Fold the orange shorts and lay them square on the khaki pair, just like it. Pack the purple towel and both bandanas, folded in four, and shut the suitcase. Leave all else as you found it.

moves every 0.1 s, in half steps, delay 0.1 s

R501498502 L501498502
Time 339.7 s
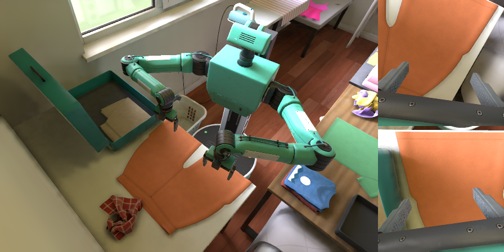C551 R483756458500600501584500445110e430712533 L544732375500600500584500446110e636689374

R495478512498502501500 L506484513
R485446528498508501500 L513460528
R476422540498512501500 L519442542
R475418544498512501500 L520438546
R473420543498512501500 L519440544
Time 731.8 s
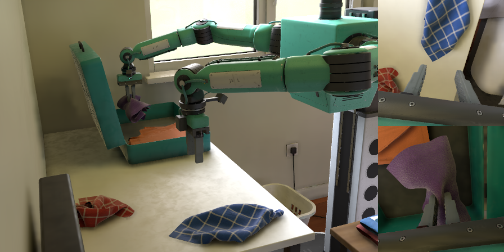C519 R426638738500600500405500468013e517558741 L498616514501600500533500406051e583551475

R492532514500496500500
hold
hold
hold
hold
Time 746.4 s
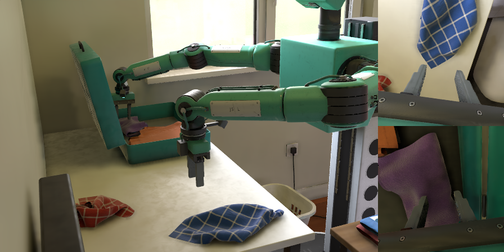C519 R414660740495600498406495466046e507583726 L498633514501600500533500406051e583569475

R501526494
R503520497
R505516498
R505516498
R505518498
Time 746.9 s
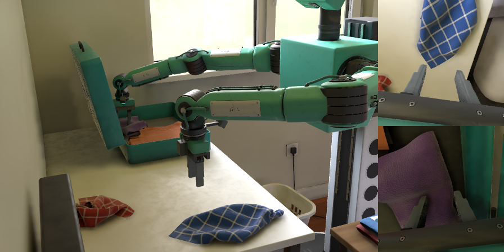C519 R414668739495600498406495466046e505588723 L498633514501600500533500406051e583569475

R504518500
R504514500
hold
R504512500
hold
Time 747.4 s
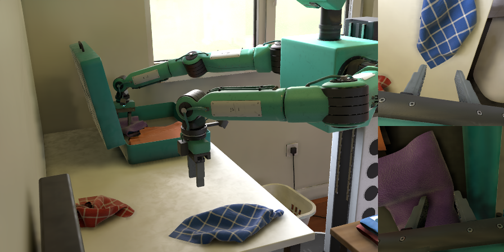C519 R414670739496600499406495466046e505591720 L499633513500600500533500406051e583569475

R504512500499500502493
hold
R504510500
hold
R503510499500500500496
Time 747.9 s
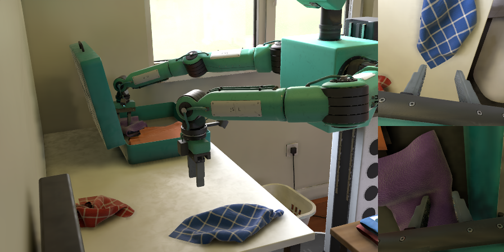C519 R414670739496600499406495467039e505591721 L499633513500600500533500406051e582569475

hold
R503510499501500503494
R504510500
R504510500499500502495
hold
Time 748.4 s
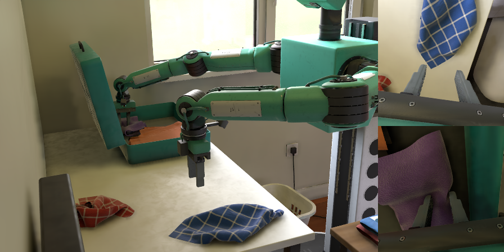C519 R415670739496600499406496467025e505590722 L499633513500600500533500406051e582569475

R503510497499500502494
R505508498
R504508500499500502494
hold
R504508500499500502492
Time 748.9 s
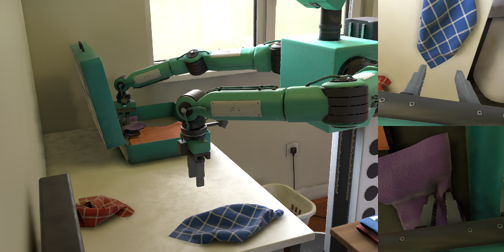C519 R415670739495600499406495467017e506589723 L499633513500600500533500406051e582569475

R504508500499500502492
R504508500500500500500
hold
hold
R504510500500500500490
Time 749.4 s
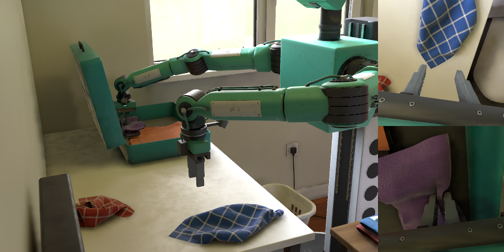C519 R415670739495600499406495467012e506589724 L498633513501600500533500406051e583569475

hold
R504508500500500500497
R504508500500500500495
R504508500500500500495
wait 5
R508486501
R514464504502502501500
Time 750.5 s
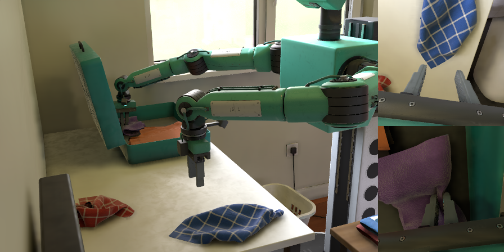C519 R415670739495600498406495466009e506589724 L498633513501600500533500406051e583569475

R517450507
R515440504
R513430501499500502500
R511422500498500504500
R508418501498502506500e518460523
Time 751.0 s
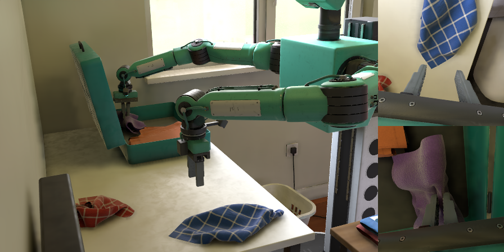C519 R418656740494600499406494467009e511579733 L498633514501600500533500406051e583569475

R508418501498502506500e518458519
R508418501498500506500
R509418499498500506500
R509420499497500507500
R508424501
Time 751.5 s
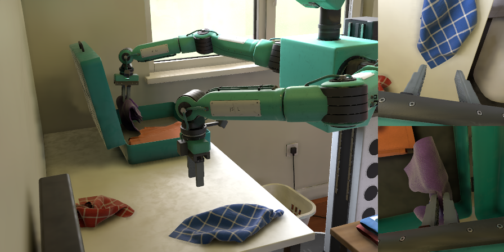C519 R419637741490599497406490467009e517569740 L498633514501600500533500406051e583569475

R508452501498500504500
R503480499
hold
hold
hold
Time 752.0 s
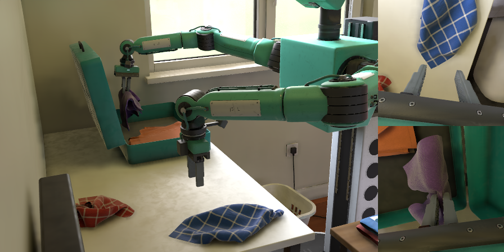C519 R420628741487599496407487467009e520565743 L498633514501600500533500406051e583569475

hold
R505496498499502502500
hold
R503496499
hold
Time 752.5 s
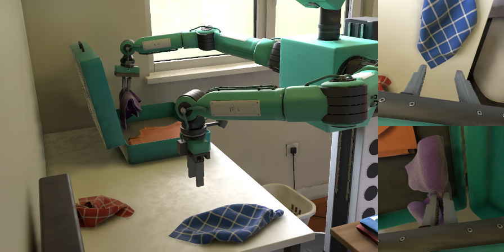C519 R420628741487599496406486468009e521565743 L498633514501600500533500406051e583569475

hold
hold
hold
hold
hold
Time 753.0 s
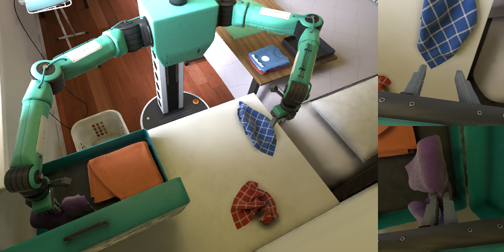C557 R388727307506599488541486410009e376665407 L607733406500600501591500542051e637668494

hold
hold
hold
hold
hold
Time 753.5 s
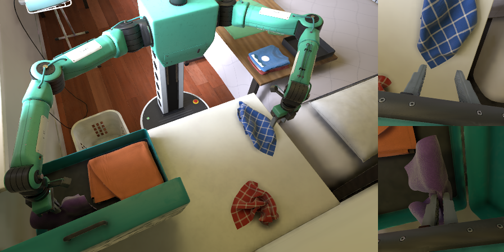C557 R388727307506599488541486410009e376665407 L607733406500600501591500542051e637668494

hold
hold
hold
hold
hold
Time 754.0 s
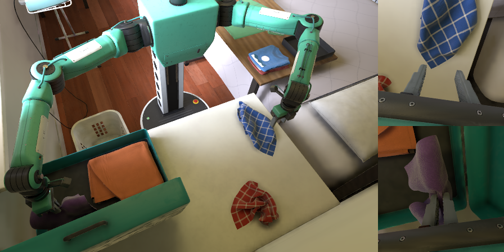C557 R388727307506599488541486410009e376665407 L607733406500600501591500542051e637668494

hold
hold
hold
hold
L476496494491512504500
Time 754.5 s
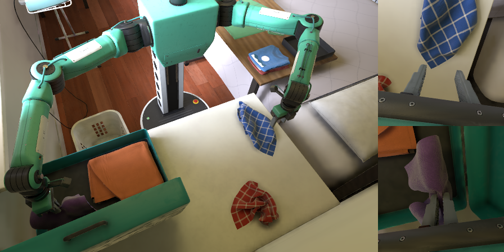C557 R388727307506599488541486410009e376665407 L607733406500600501591500542051e637668494

L450494484483522507503
L437494477477526508500
L437494477477526508503
L436494479477528508500e496508491
L436494479477528508500e493504487
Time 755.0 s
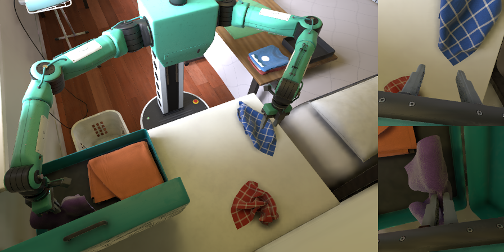C557 R388727307506599488541486410009e376665407 L594732401493599485597510522055e637670493

L436492479479528509500e493512485
L436492479479526509504e495518488
L438492480477526508500e495518488
L438492480477526508500e493518485
L436492479479528509500e493520485
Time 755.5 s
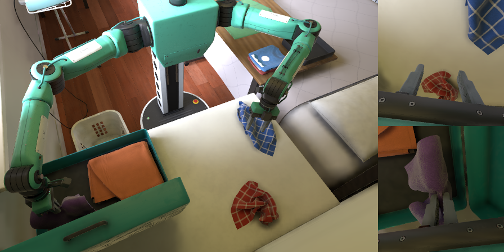C557 R388727307506599488541486410009e376665407 L579731395482594471598518498059e636673491

L435492481479528509504e490522481
L435492481477526508500e490524481
L437490482477526508500e488524480
L436492483479528509500e488524480
L435490481479528509504e486524479
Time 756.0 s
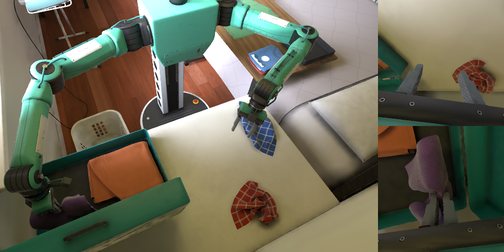C557 R388727307506599488541486410009e376664407 L560729389466585459592521467063e634678487

L435490481477526508500
L434490482477526508500
L436490483477526508500
L438490484479526509504
L436490483479528509500
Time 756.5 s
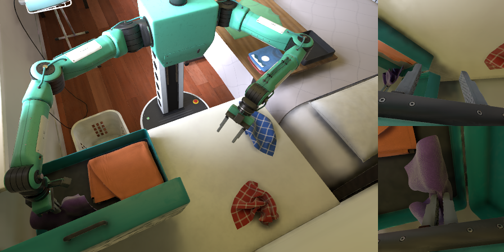C557 R388727307506599488541486410009e376665407 L544727384451574454581519444067e630684481

L436490483477528508500e472530469
L436490483477526508500
L435488485477526508504
L435490485479526509500
L437490486479528509500
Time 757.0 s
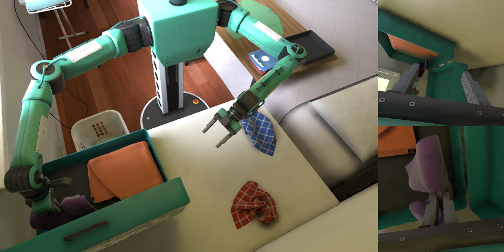C557 R388727307506599488541486410009e376665407 L526724378434560455561510422075e624693474

L437490486477528508500
L440490488478524506500
L463492493486516504500
L487496500
L501496503499500502500e497496496
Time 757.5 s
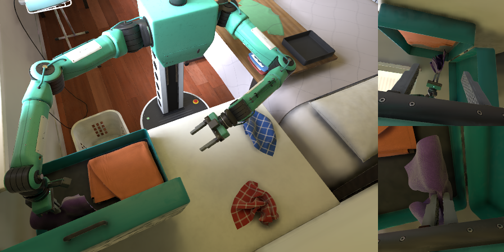C557 R388727307506599488541486410009e376665407 L512723374422550462544500410075e614703467

Le499494497
hold
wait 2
L503498504
hold
L503498504
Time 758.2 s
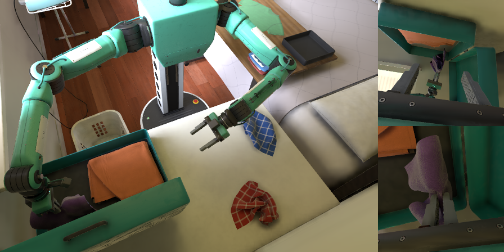C557 R388727307506599488541486410009e376665407 L512723374422550461545500411075e614703467

hold
hold
R508478511 L526492523502500496500
R513460518500500500500 L550486541503500495497
R516448525502500501500 L564482553502502492500
R516450525 L563484552502502492500
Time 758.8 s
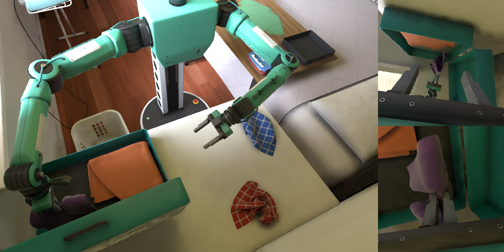C557 R389724308505599488541487410009e375664409 L517722378424552462545500411072e619701471

R515454522502500501500 L562484550504502493500e542480544
R514456521502500501500 L560484549504502493496e541478545
R514454521502500501500 L561484551504502493500e541480550
R515454522502500501500 L561486551504500493500
R515452522502500501500 L562484550504500493500
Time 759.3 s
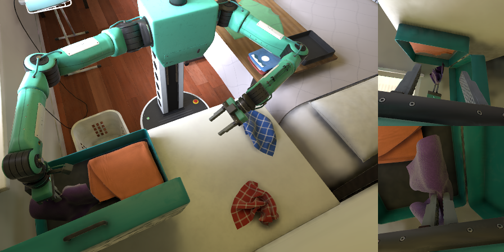C557 R393712314504599490541489410009e373660411 L534718391427558464544500410068e631696484

R519456524502500501500e504478502 L560486549504502493497
R543472530 L552492542504502493500
R568488539 L544498536504502493500
R581498544 L541502529504500493500
R583498543 L540504531502500492497
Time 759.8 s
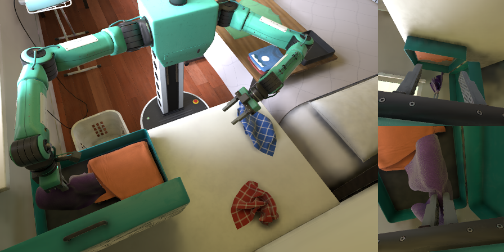C557 R402704320503600491542490410009e371656414 L548716402430563467543500410065e638693497

R583496543 L538504530502500492500e515490531
R583496543 L540504531504502493500e515486531
R582496542 L540504531504502493500
R582498542 L540504531504500493500
R581498544e521482486 L540504531504500493500
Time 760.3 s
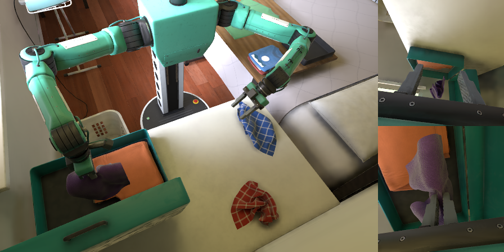C557 R423704331503600491542490410009e371655414 L558717410434569469543500410062e643690506

R581498544501500498500 L540504531504500493497
R582496542 L540504531502502492500
R582496542 L540502531502502492500
R582496542 L540502531504500493500
R581498544e538476480 L538502530505500491500
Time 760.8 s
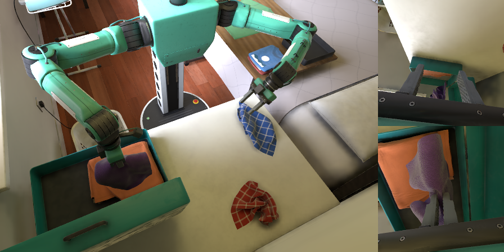C557 R442704340504600491542491410009e376651411 L567718416439573471542499409059e646689515

R581498544 L539504528504500493500
R582496542 L538504530504500493497
R582498542 L540504531504500493500
R580498541 L540502531502502492500e506488531
R580498541 L538502530502502492500
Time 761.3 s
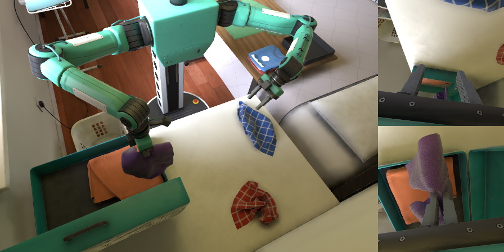C557 R466704352504600491542491410009e385646407 L579720425444579474542500409056e648687523

R580498541e560476478 L537502529504500493500
R576508539e562478479 L523502520503500495500
R574516536
R572520530
R571520529
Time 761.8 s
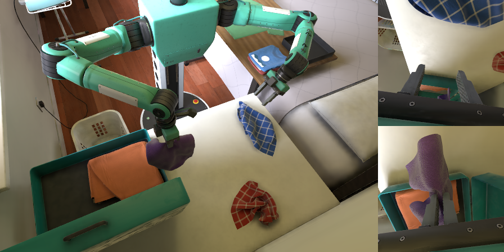C557 R485705361503600491542491410009e399641402 L586720430448582476542500409056e649685529

R572520530
R571518532500500500500e570494481
R571518532e572492485
R572520530e571496486
R571520532e571502486
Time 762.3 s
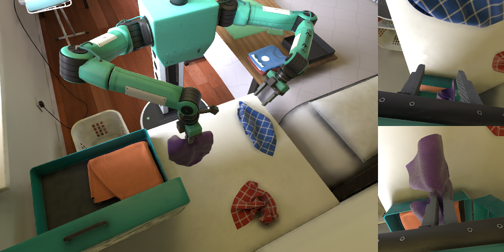C557 R506711370503600491542491410009e415639397 L586720430448582476542500409056e648685529

R571518532501500498500e572502489
R571520529
R568524530
R555538525496500498500
R540554519495500497500
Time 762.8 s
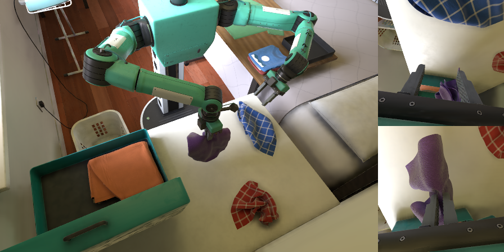C557 R524717376503600492542491410009e434640395 L586720430448582476542500409056e648685529

R528562515493500496500
R524560518
R509546525
R492530532504500500500e508510498
R481520535508500502500
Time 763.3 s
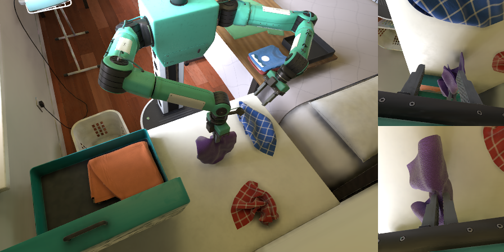C557 R534731382505599488542487410009e443645393 L586720430448582476542500409056e648685529

R480520537510500503500
R480522537509500505500
R481524535509500505500
R483528536511500506500
R484532534515500506500
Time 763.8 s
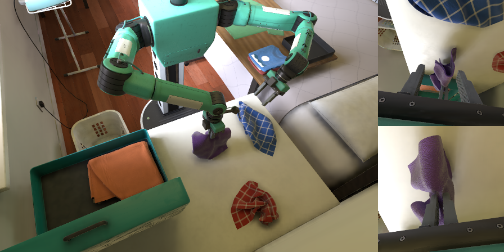C557 R529739391502600496542495409009e442647392 L586720430448582476542500409056e648685529

R484532530517500507500
R484534530517502507500
R484534530517500507500
R483534532516500509500
R484532530516500509500
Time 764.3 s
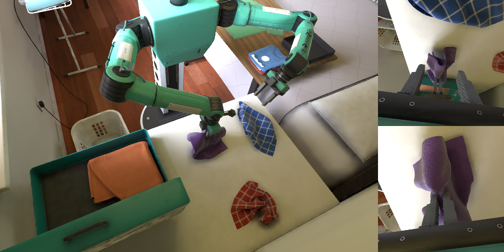C557 R526748400496600509542510410009e443654390 L586720430448582476542500409056e648685529

R485532531515500506500e510526494
R489520519510500503500
hold
R497498501502500501500
hold
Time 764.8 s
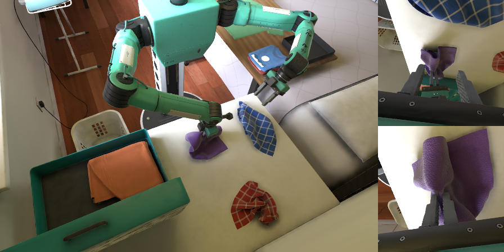C557 R523754405491598518541520411009e444659389 L586720430448582476542500409056e648685529

hold
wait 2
R497498501 L496498500
R494500499 L494498499
hold
R496500500
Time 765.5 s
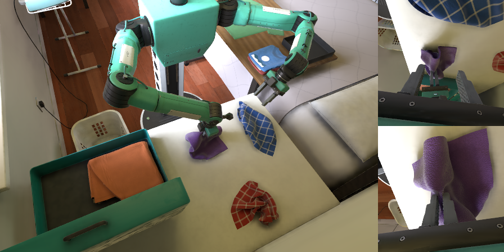C557 R523754405491598519541521411009e444659389 L586720430448582476542500409056e648685529

hold
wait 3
R492500514511500504500
R486500529522500510500
R484500534527500513500
R485502533524500511500
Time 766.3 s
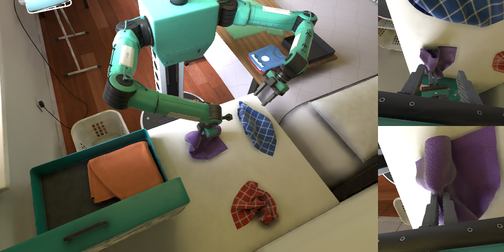C557 R522755406489597524541526412008e444661388 L586720430448582476542500409056e648685529

R489510519
R497520505498500499500
R499524497491500495500
R500524496489500494500
R500522496488500493500
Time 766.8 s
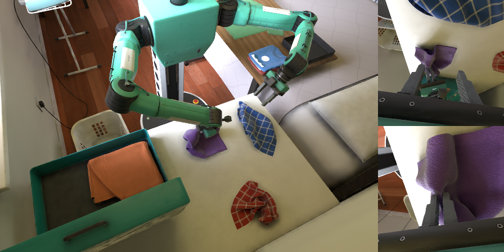C557 R520758411485593532539536415008e445665388 L586720430448582476542500409056e648685529

R500522496488500493500
R500522496486500492500
R500522496483500493500e508494502
R500522496483500493500e508490502
R501520494483500493500
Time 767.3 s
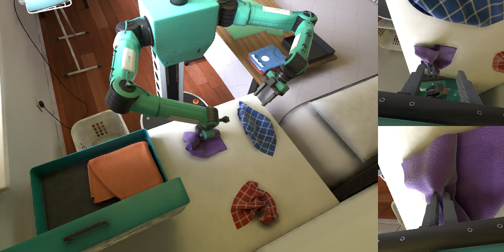C557 R521765410490597521541524412008e445665388 L586721430448582476542500409056e648685529

R500520496484500491500
R500520496486500492510
R499514497491500495505
R497506501495500497508
R497502501
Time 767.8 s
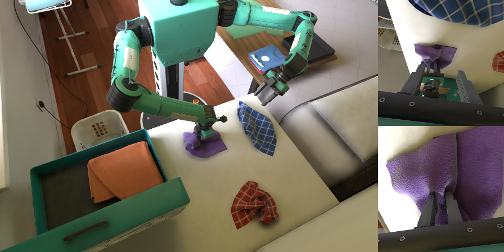C557 R521770408496599510542511410017e447664388 L586720430448582476542500409056e648685529

R497502501498500499514
hold
R496502503498500499513
hold
R497500501498500499513
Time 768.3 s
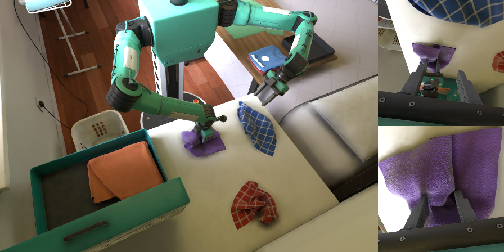C557 R521770408497600508542508410051e447664388 L586721430448582476542500409056e648685529

R497500501
R496500503498500499513
R496502503
hold
hold
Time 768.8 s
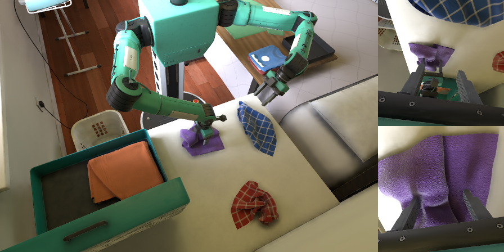C557 R521770408497600507542507410077e447663388 L586720430448582476542500409056e648685529

hold
R496472500496502500500
R493444501492504498500
R491428500489506496500e479446509
R489430499491508495497e478448511
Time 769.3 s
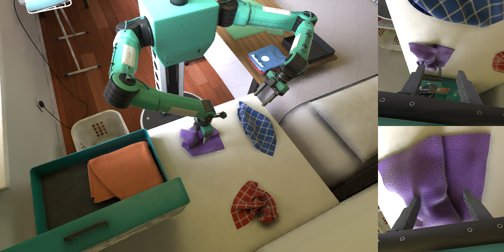C557 R521763408498600503540503409077e445659389 L586721430448582476542500409056e648685529

R480446496495518497497
R467464493498528499500
R461474492500534500500
R460476494500534500497
R460476494500534500500
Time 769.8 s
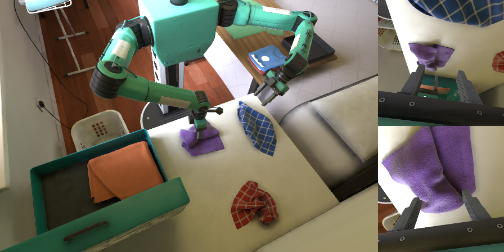C557 R515752407500600499523499403074e436649391 L586721430448582476542500409056e648685529

R460476494502534501500
R460476494502536501500
R460476494500534500496
R461474492500534500500e457498508
R463474493500534500500
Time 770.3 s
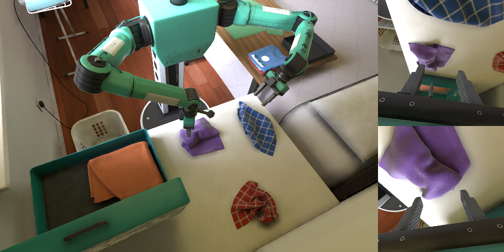C557 R504746404500600500488500401067e425645393 L586720430448582476542500409056e648685529

R462476495500534500500
R460476494500534500496e451502510
R460474494500534500500e453506511
R460476494500536500500e457502513
R462476495500536500500e455508512
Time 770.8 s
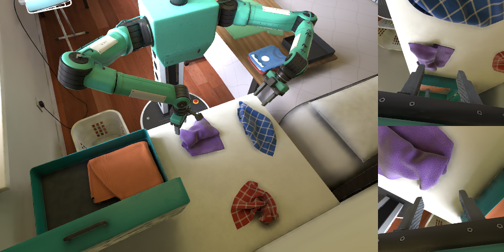C557 R494739402500600500458500409063e411645396 L586720430448582476542500409056e648685529

R464476494499532502500e452522508
R477484496500520500500
R489494499500506500497
hold
hold
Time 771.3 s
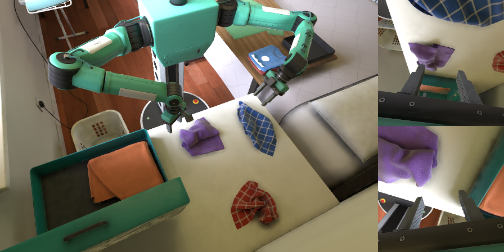C557 R488736401500600500442500419061e401648398 L586720430448582476542500409056e648685529

hold
hold
R512504516500506500500 L489508492500512496497
R525510530498512499500 L482518479500524491500
R531516535498514499497 L477524471500530487500
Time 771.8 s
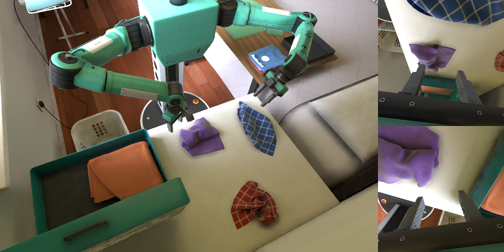C557 R490736403500600499440499420060e403647398 L584722428448583479536499407053e648686527

R529516534499512497500 L479522472499530486500
R528514536499512497500 L478520474499528486500
R527512538499514497500 L478522474500528488500e481502435
R528512536499514497500 L478522474500530488500e480498437
R531514535499512497497 L479522472500530488500
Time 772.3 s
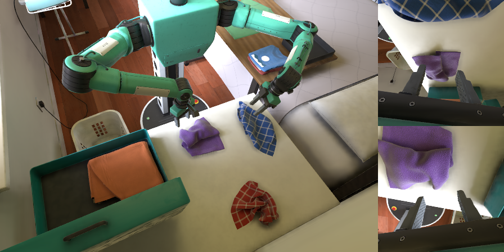C557 R498740412501600498431499428057e414647394 L579728421454588492510496401053e644687510

R529514534498512499500 L479522472500530487500
R528512536498512499500e552496492 L479522472499528486497
R528512536499514497500e553498495 L480522473498528487500
R528512536497514496497 L480522473500528488500
R528514536497512496500 L479522472500530488500
